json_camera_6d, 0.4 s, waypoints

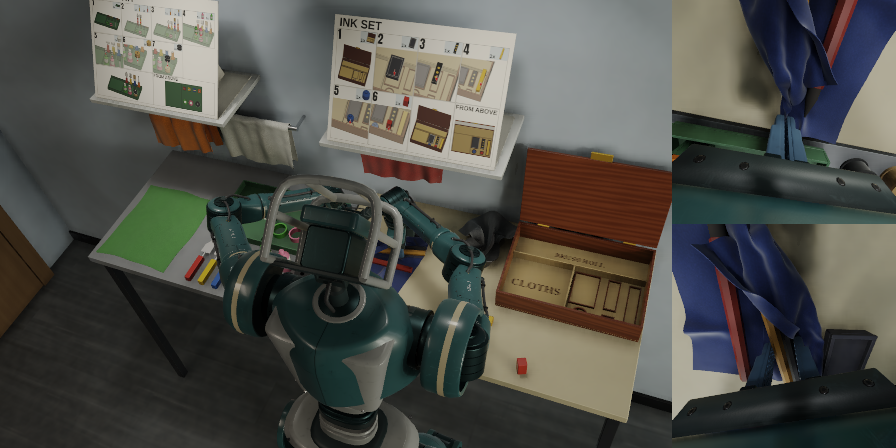R 185 69 1901, 16 62 77, 20 -78 59, 28. L 20 58 1946, 15 65 74, -39 73 -56, 2. Base. Camera 1512, -15 -65 -75
{"right": {"position": [0.185, 0.069, 1.901], "rotation": [-0.968, -0.057, 0.246, 0.197, -0.780, 0.594], "gripper": 0.028}, "left": {"position": [0.020, 0.058, 1.946], "rotation": [0.907, 0.207, -0.365, -0.392, 0.729, -0.561], "gripper": 0.002}, "base": [0.000, 0.000, 0.000]}

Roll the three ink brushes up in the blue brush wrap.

{"right": {"position": [0.188, 0.069, 1.899], "rotation": [-0.967, -0.057, 0.247, 0.198, -0.780, 0.594], "gripper": 0.022}, "left": {"position": [0.020, 0.058, 1.946], "rotation": [0.907, 0.208, -0.366, -0.393, 0.729, -0.560], "gripper": 0.004}, "base": [0.000, 0.000, 0.000]}
